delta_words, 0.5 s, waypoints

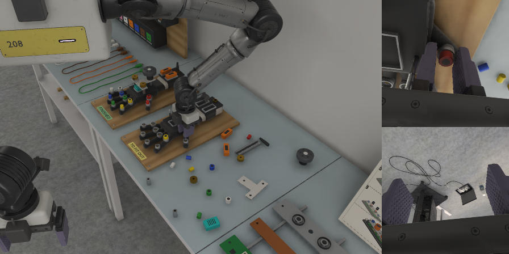R -295 622 387, 0 100 0, 99 0 12, 94. L -22 903 991, 0 100 0, 58 0 -81, 24. Base. Camera 958, 0 67 74, 100 1 0

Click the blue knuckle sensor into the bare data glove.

R right 0 L right 22 up 17 near 34 tipaway 0 B500500500
